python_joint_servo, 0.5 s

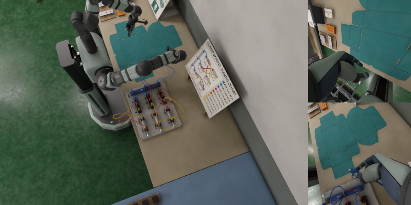R joints 131 18 26 79 21 -77 -27, 453 -148 972, -85 8 -51, 48 52 -71, 3, tips 13 28 104, 13 51 105, 6 38 55, -8 36 48. L joints 164 -2 7 121 0 -69 78, 317 149 990, -54 -52 -66, 1 -79 62, 13, tips 13 -22 104, 13 -58 106, 5 -37 62, -9 -34 56. Torso joints 658. Base. Camera 186 -910 2408, 8 33 -94, 94 -34 -4
right.servo_j([2.278, 0.315, 0.457, 1.383, 0.370, -1.346, -0.474])
right.gripper.move(0.003)
right.move_thumb(0.013, 0.028, 0.104)
right.move_index(0.013, 0.051, 0.105)
right.move_middle(0.006, 0.038, 0.055)
right.move_ring(-0.008, 0.036, 0.048)
left.servo_j([2.869, -0.039, 0.126, 2.108, -0.006, -1.210, 1.355])
left.gripper.move(0.013)
left.move_thumb(0.013, -0.022, 0.104)
left.move_index(0.013, -0.058, 0.106)
left.move_middle(0.005, -0.037, 0.062)
left.move_ring(-0.009, -0.034, 0.056)
torso.move(0.658)
base.move(0.000, 0.000, 0.000)

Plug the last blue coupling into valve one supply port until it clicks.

right.servo_j([2.417, -0.016, 0.194, 1.348, 0.706, -1.495, -0.387])
right.gripper.move(0.000)
right.move_thumb(0.015, 0.035, 0.102)
right.move_index(0.014, 0.045, 0.103)
right.move_middle(0.006, 0.038, 0.054)
left.servo_j([2.871, -0.039, 0.126, 2.108, -0.006, -1.213, 1.356])
left.move_index(0.012, -0.058, 0.106)
torso.move(0.657)
